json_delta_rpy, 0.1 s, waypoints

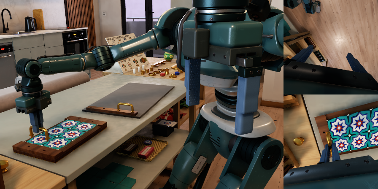R 602 -183 95, -1 -1 -100, -73 -68 1, 9. L 358 472 339, 0 0 -100, 0 100 0, 110. Base. Camera 589 792 479, -34 -89 -29, -93 36 -3

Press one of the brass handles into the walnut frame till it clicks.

{"right": {"position": {"x": 12.0, "y": 11.0, "z": -12.6}, "rotation": {"roll": 0.1, "pitch": -0.5, "yaw": 0.0}, "grip": 0.00}, "left": {"position": {"x": -0.2, "y": -0.2, "z": 0.3}, "rotation": {"roll": -0.1, "pitch": 0.0, "yaw": 0.0}}, "base": {"forward": -0.4, "left": -0.3, "turn_left": 0.0}}
